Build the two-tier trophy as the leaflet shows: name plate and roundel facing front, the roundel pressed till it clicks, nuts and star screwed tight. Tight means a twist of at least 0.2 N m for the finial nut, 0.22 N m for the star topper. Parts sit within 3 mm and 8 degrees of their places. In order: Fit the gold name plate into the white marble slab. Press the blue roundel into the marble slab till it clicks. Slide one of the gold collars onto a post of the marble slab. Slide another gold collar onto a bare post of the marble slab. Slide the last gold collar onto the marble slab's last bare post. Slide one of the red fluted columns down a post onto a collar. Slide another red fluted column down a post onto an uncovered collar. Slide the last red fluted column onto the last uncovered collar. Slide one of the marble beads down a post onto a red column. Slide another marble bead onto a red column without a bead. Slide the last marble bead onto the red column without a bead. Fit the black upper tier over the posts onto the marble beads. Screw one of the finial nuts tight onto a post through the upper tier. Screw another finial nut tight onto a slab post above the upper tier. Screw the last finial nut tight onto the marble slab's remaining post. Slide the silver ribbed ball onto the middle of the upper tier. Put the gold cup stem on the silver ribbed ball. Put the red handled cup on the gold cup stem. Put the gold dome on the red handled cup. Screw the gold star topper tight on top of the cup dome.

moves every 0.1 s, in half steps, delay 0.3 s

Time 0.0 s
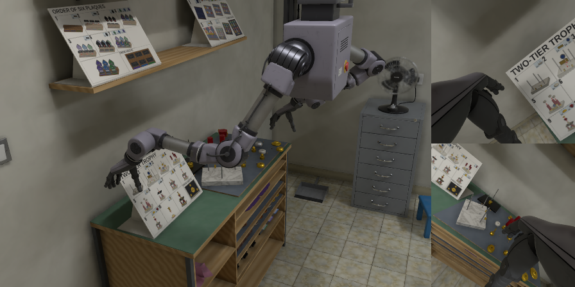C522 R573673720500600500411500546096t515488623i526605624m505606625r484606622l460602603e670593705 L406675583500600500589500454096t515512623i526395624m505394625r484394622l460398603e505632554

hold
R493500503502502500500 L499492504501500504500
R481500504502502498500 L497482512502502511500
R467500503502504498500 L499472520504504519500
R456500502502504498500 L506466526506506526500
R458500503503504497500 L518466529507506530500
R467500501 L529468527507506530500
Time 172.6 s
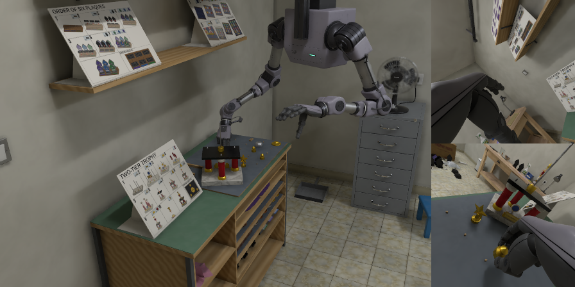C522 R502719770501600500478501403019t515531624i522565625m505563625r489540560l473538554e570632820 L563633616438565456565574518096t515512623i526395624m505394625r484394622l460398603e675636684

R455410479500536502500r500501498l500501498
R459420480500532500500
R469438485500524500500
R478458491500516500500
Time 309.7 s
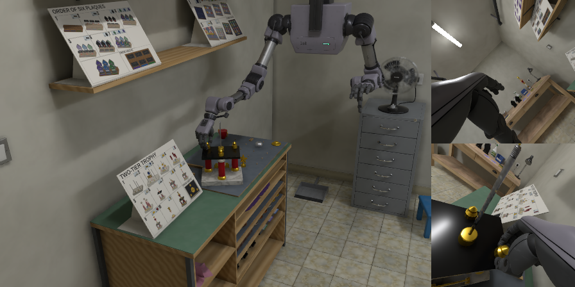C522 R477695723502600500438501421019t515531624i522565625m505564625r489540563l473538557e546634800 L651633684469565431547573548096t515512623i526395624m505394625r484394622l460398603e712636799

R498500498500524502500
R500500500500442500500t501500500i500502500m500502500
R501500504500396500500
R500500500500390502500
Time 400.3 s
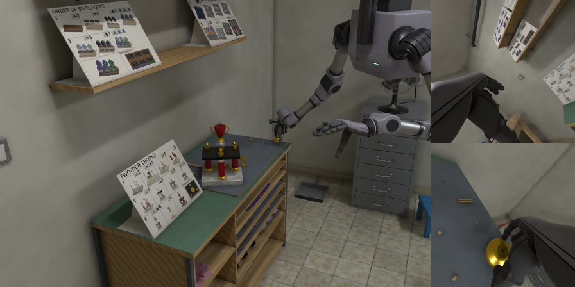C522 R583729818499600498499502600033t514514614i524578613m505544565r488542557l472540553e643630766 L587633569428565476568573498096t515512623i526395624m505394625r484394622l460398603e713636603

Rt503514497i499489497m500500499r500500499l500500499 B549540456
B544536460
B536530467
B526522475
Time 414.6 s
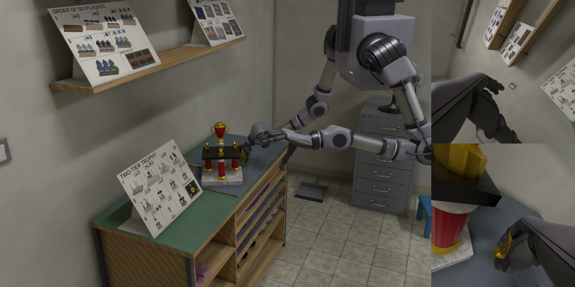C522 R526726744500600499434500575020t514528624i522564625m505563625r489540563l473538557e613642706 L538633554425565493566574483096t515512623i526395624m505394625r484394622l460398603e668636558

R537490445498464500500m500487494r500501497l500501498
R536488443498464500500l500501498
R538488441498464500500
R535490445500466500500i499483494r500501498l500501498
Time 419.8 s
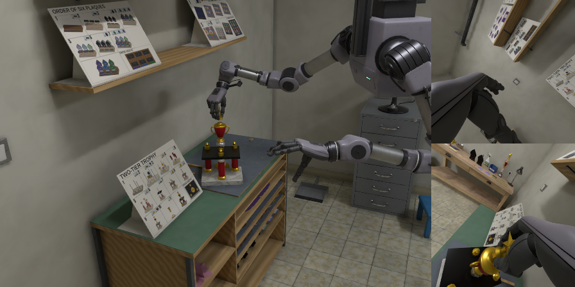C522 R494653714502600496441498419020t515528624i522564626m505562625r488543555l472540551e578608705 L545633531425565493566574482096t515512623i526395624m505394625r484394622l460398603e675636534

R500516500
R498508500500500502500
hold
R500502500t503523492i499486495m500491496
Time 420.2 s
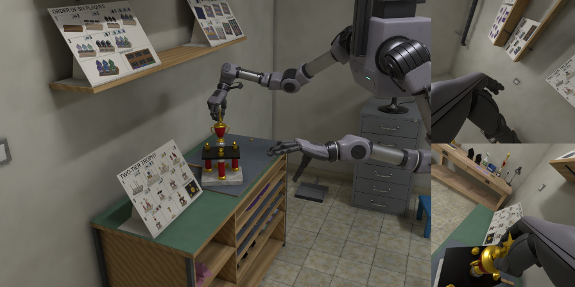C522 R494655715500600496439496420020t515528624i522564626m505562625r488543555l472540551e580610706 L545633531425565493566573482096t515512623i526395624m505394625r484394622l460398603e675636534

Rt503526491i499484495m500489496
R500502502500508500500t504529489i499483494m500488495
R500502502500548498500
R500502502499582496500t503522493i499487496m500491496
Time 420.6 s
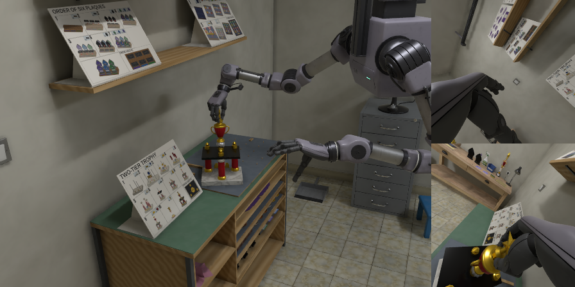C522 R494656715499600496440496420020t515528624i522564626m505562625r488543555l472540551e580610706 L545633531425565493566573482096t515512623i526395624m505394625r484394622l460398603e675636534

R500502500498564500500t500507498i500496499m500497499
R500502500498530502500t500499500i500501500m500501500
hold
Rt501500500i500501500m500501500
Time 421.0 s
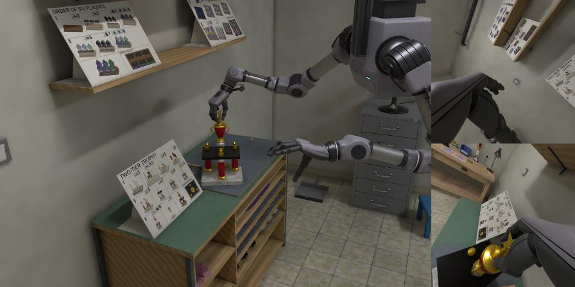C522 R494656715499600496414497449020t515528624i522564626m505562625r488543555l472540551e590618707 L545633531425565493566573482096t515512623i526395624m505394625r484394622l460398603e675636534

Rt501500500i500501500m500501500
Rt500498500i500503500m500503500
R500500500t500494500i501508500m500509500r500499503l500499502
Rt500490500i501509500m500511500r500499505l501498505
Rt500490500i501510500m500512500r500499506l501497505
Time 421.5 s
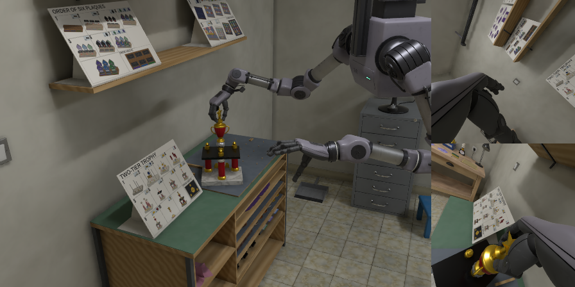C522 R494656715499600495412496452025t515526624i522566626m505564625r488543555l472540551e591619707 L545633531425565493565574482096t515512623i526395624m505394625r484394622l460398603e675636534

Rt500490500i501509500m500511500r500499506l500498505
Rr500499505l500499504
Rr500499504l500500503
Rt500499500
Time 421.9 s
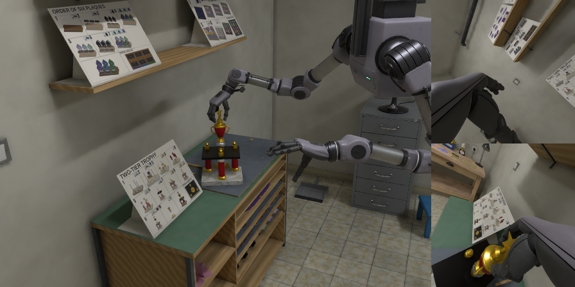C522 R494656715499600495412496452049t515515625i523578626m505578625r489541562l473537556e591619707 L545633531425565493565574482096t515512623i526395624m505394625r484394622l460398603e675636534

R500498500
R500488500502500498500
R500476500505500497500
R498464500505500497500
R498462498505500497500
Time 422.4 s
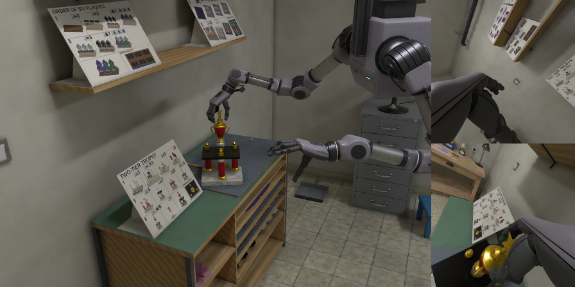C522 R494656715499600495412497452056t515511625i524582626m505582625r489540566l473537559e591619707 L545633531425565493566573482096t515512623i526395624m505394625r484394622l460398603e675636534

R500466500
R501474496502500498500
R500484484502502498500
R497494467
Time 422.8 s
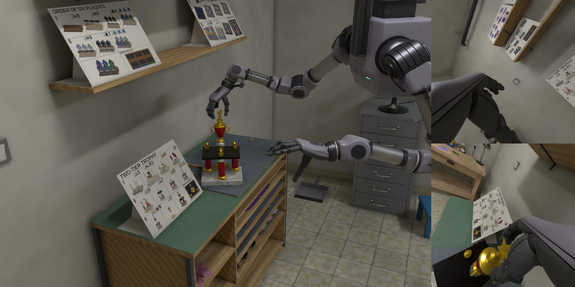C522 R494650715500600498412500452056t515511625i524582626m505582625r489540566l473537559e590617707 L545633531425565493565574482096t515512623i526395624m505394625r484394622l460398603e675636534

R492502463500504500500
R485502468500504500500
R477500476500504500500
R472500481500504500500
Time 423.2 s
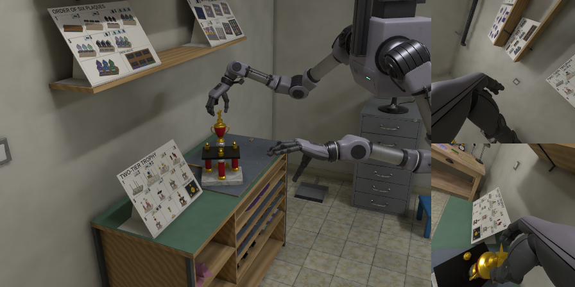C522 R494646711501600500412501453056t515511625i524582626m505582625r489540566l473537559e589618706 L545633531425565493566573482096t515512623i526395624m505394625r484394622l460398603e675636534

R470500489500506500500
R471500493
R471500500500504500500
R472500506500504500500
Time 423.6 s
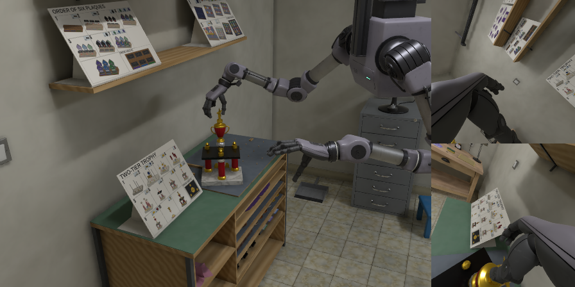C522 R489646706501600500410501456056t515511625i524582626m505582625r489540566l473537559e584619699 L545633531425565493565574482096t515512623i526395624m505394625r484394622l460398603e675636534

R475500513500506500500
R477498519
R484500525502504500500
R489500530502504502500t498503500
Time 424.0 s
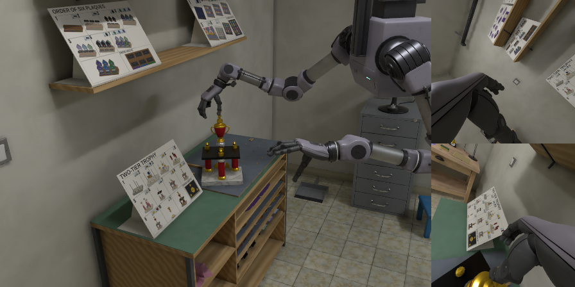C522 R484646706502600499409501459057t516510625i524582626m505582625r489540566l473537559e579616696 L545633531425565493566573482096t515512623i526395624m505394625r484394622l460398603e675636534

R497500530500504500500t497502500
R503500531500504500500
R510500529500504500500
R519502525500504500500t497498499
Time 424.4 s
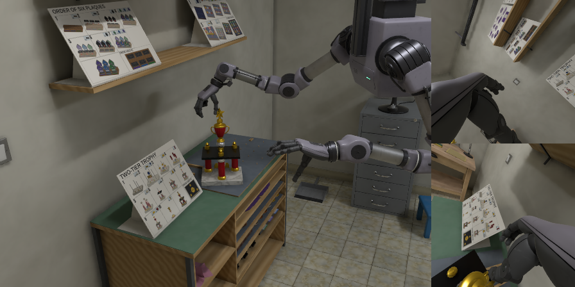C522 R480646710501600500408501462055t517512625i524582626m505582625r489540566l473537559e576613696 L545633531425565493565574482096t515512623i526395624m505394625r484394622l460398603e675636534

R525502518500504500500
R527500515500504500500t498496499
R527502506500504500500t499495500
R529502498500504500500
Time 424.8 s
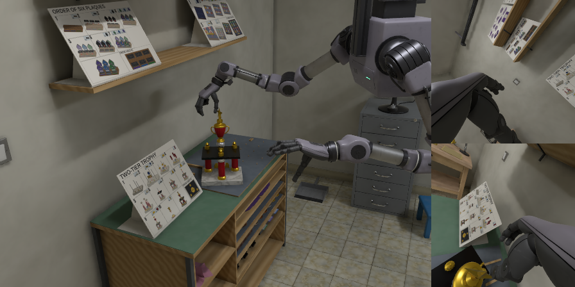C522 R482646716501600499407501464052t515515624i524582626m505582625r489540566l473537559e578612700 L545633531425565493565574482096t515512623i526395624m505394625r484394622l460398603e675636534

R527502490500506500500t501495501
R524502483
R518500477500504500500t502496500
R512500474500504500500
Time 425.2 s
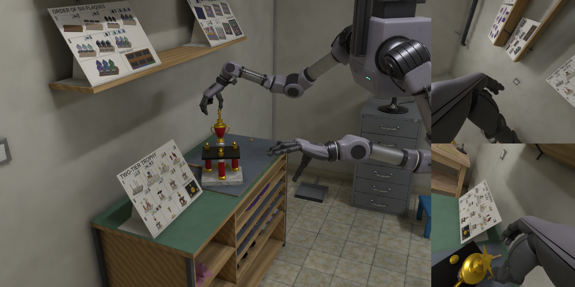C522 R488646717501600500405501468055t513512624i524582626m505582625r489540566l473537559e586617704 L545633531425565493565573482096t515512623i526395624m505394625r484394622l460398603e675636534

R504500472498506500500t503498500
R497502470
R488500473500504500500t503501500
R483500476500504500500t503502500
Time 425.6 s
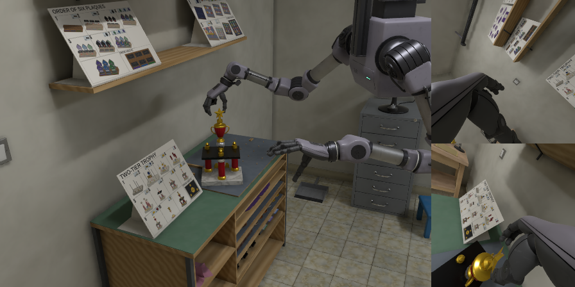C522 R491646714501600500404501471058t513509624i524582626m505582625r489540566l473537559e589619704 L545633531425565493566573482096t515512623i526395624m505394625r484394622l460398603e675636534

R477500482500506500500t503503500
R474500490500506500500t502504501
R470500497t502505501
R469498501500504500500t501506500
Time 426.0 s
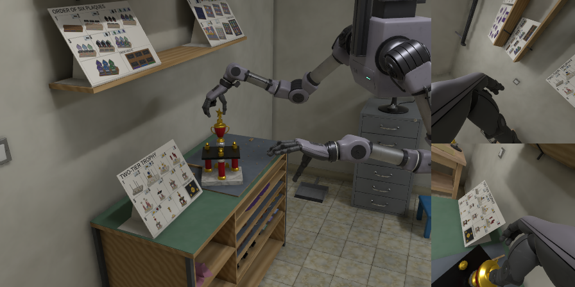C522 R490647708501600499404501473060t515507624i524582626m505582625r489540566l473537559e587621699 L545633531425565493566573482096t515512623i526395624m505394625r484394622l460398603e675636534

R471498510500504500500t500506500
R476498517502504500500t499506500
R482500525502506502500
R487500528t498505500
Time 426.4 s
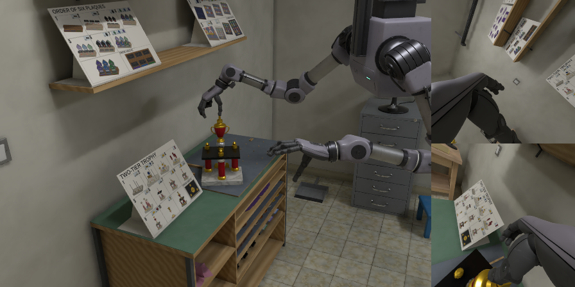C522 R484647707502600499403501477059t517508625i524582626m505582625r489540566l473537559e582619695 L545633531425565493566573482096t515512623i526395624m505394625r484394622l460398603e675636534

R495500532500504500500
R499500531500504500500t497502499
R508500528500504500500t497499499
R517500526502504500500t497498499
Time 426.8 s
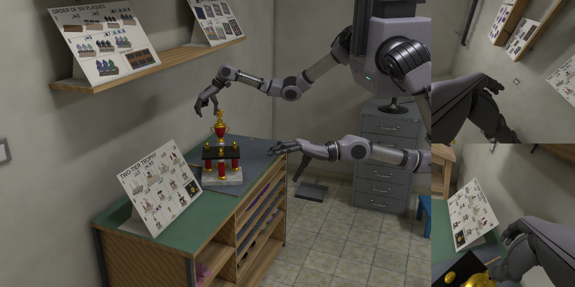C522 R480647711501600499402501480054t518513625i524582626m505582625r489540566l473537559e578616695 L545633531425565493565574482096t515512623i526395624m505394625r484394622l460398603e675636534

R524500522502504500500t497496500
R525502516500504500500t497495500
R527504508498504500500
R530502503500504500500t498494500
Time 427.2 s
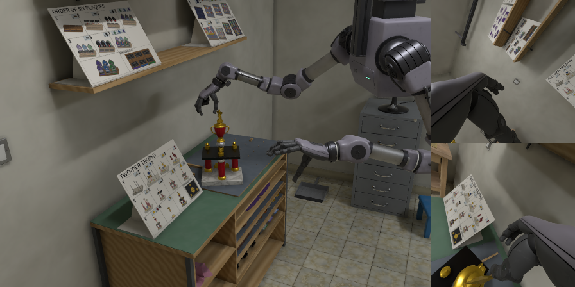C522 R481647717501600499401501483051t516516624i524582626m505582625r489540566l473537559e579615698 L545633531425565493565574482096t515512623i526395624m505394625r484394622l460398603e675636534

R528502492500504500500t499494500
R526502485500504500500t500494500
R519500480500504500500t501495500
R515500479500506500500t502496501
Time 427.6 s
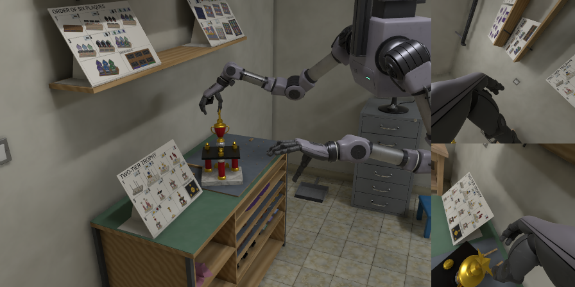C522 R487647719501600500401501487054t513513624i524582626m505582625r489540566l473537559e587619702 L545633531425565493565574482096t515512623i526395624m505394625r484394622l460398603e675636534

R507500485
Rt503498501
Rt503500500
Rt503501500
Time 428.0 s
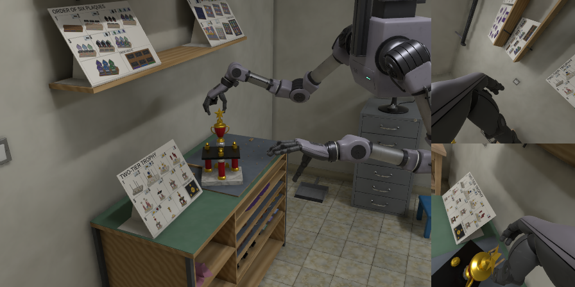C522 R491647716500600500401500490057t512510624i524582626m505582625r489540566l473537559e590621702 L545633531425565493566573482096t515512623i526395624m505394625r484394622l460398603e675636534

R500500498t503502500
hold
Rt502502500
R499500494t502503500
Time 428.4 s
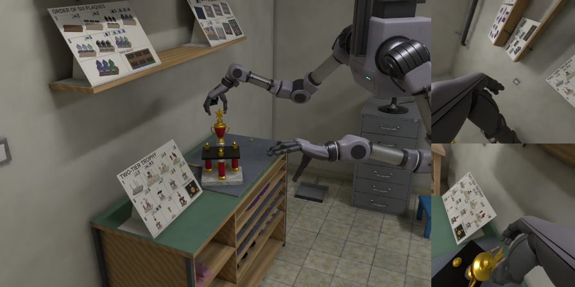C522 R491647715501600500400501490059t514508625i524582626m505582625r489540566l473537559e590622702 L545633531425565493565574482096t515512623i526395624m505394625r484394622l460398603e675636534

R498500483500502500500
R495500476500504500500
R490500473500504500500t501503499
R483500478500506500500
